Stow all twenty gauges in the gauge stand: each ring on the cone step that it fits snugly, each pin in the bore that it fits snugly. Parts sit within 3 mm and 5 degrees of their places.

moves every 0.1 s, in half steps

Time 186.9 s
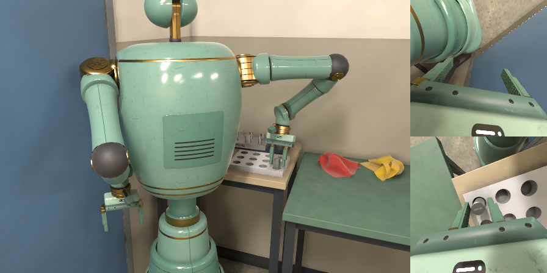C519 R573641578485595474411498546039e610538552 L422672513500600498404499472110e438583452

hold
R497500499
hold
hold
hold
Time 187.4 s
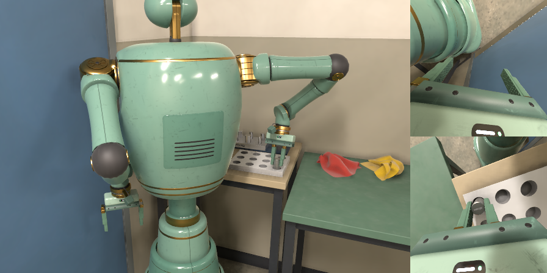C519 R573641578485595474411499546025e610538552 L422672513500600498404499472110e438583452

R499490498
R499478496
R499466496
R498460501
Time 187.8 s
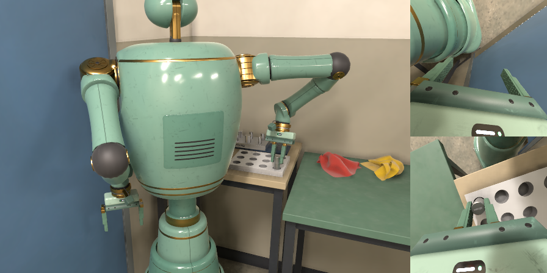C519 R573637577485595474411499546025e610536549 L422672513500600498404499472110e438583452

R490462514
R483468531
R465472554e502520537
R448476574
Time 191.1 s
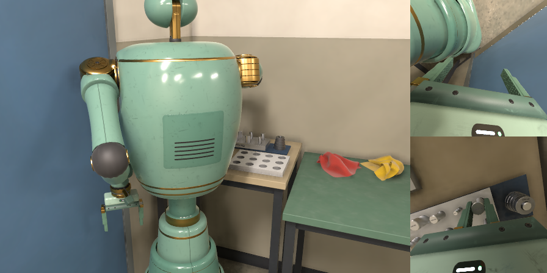C519 R511634671485595474411498546025e549557626 L422672513500600498404499472110e438583452

R500504500
R501504502
R501508502
R501512502
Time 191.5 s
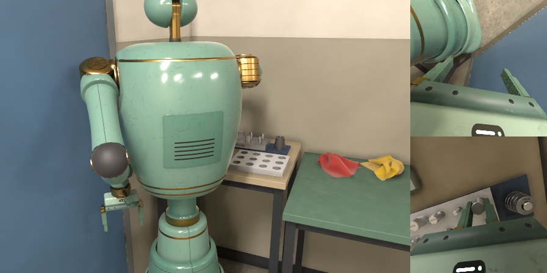C519 R511634671485595474411499546025e548557626 L422672513500600498404499472110e438583452

R500498500500500500500
hold
hold
hold
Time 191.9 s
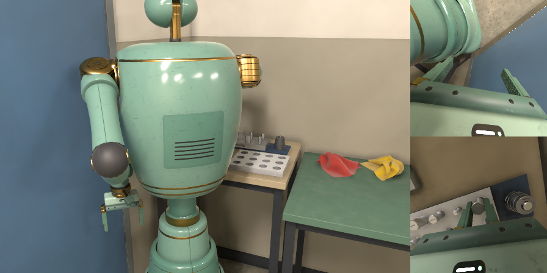C519 R511634671485595474411499546025e548557626 L422672513500600498404499472110e438583452

R500498500
hold
hold
R500494500
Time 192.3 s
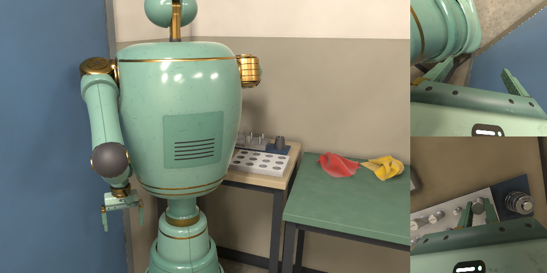C519 R511634671485595474411499546025e548557626 L422672513500600498404499472110e438583452

R498492501
R498498501
R497504499
R497506499
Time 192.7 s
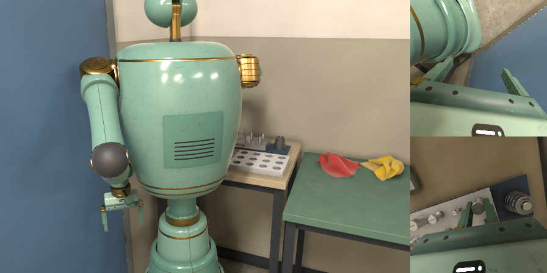C519 R510634671485595474411499546025e547557626 L422672513500600498404499472110e438583452

R497504499
R499504498
R502506499
R502508499
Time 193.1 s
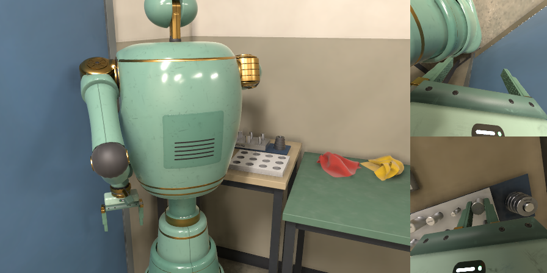C519 R510636671485595474411499546025e547558626 L422672513500600498404499472110e438583452

R502510499
R500510500
R500510500
R501510497
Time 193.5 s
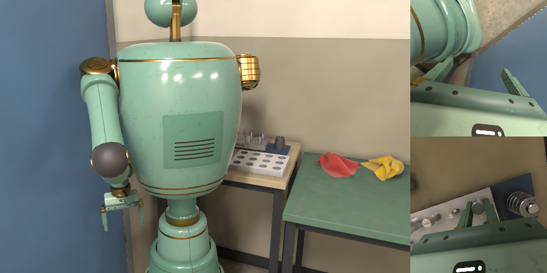C519 R510639671485595474411499546025e545560626 L422672513500600498404499472110e438583452

R501508497
R502504499
hold
hold
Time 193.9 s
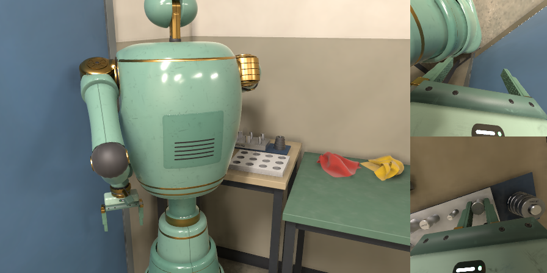C519 R510640671485595474411498546025e545561626 L422672513500600498404499472110e438583452

R502500499502500499517
hold
R500498500
R498486501
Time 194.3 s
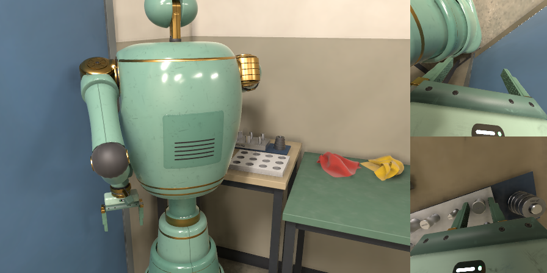C519 R511640671485596475411498546042e546561626 L422672513500600498404499472110e438583452

R497470499
R501450491504500499500
R507432483507500496500
R512420479513500494500
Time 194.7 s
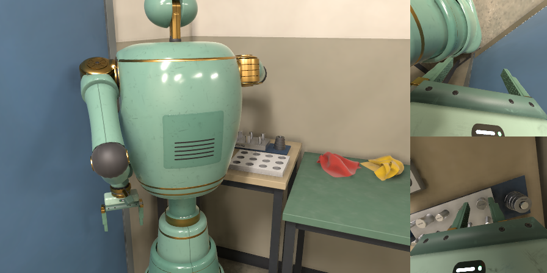C519 R511628669487597479411498546042e553554625 L422672513500600498404499472110e438583452

R513416477516500491500
R512414473518500490500
R512414471518500490500
R510420472518500490500
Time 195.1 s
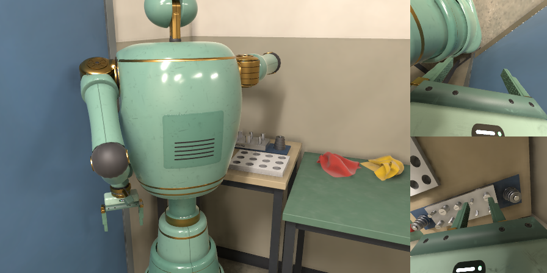C519 R514610664494600493411498546042e567542621 L422672513500600498404499472110e438583452

R510432474516500491500
R508452480512500492500
R505470488
R501486496
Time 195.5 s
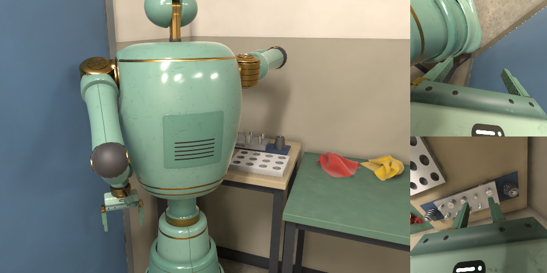C519 R515600660498600500411498546042e572536618 L422672513500600498404499472110e438583452

R499496498500500500500
hold
hold
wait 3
R498498501
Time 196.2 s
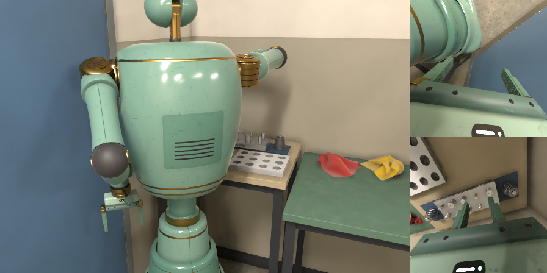C519 R515600660498600501411498546042e572536618 L422672513500600498404499472110e438583452

hold
hold
R500500500
hold
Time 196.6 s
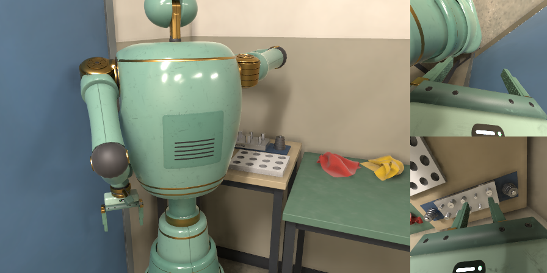C519 R515600660498600501411498546042e572536618 L422672513500600498404499472110e438583452

hold
hold
hold
hold
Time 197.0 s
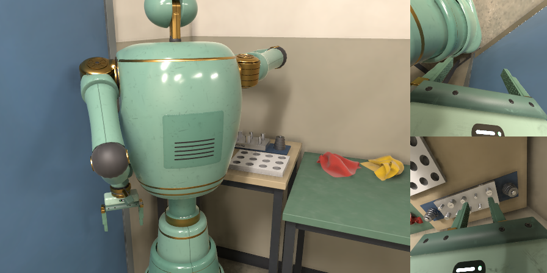C519 R515600660498600501411498546042e572536618 L422672513500600498404499472110e438583452

done
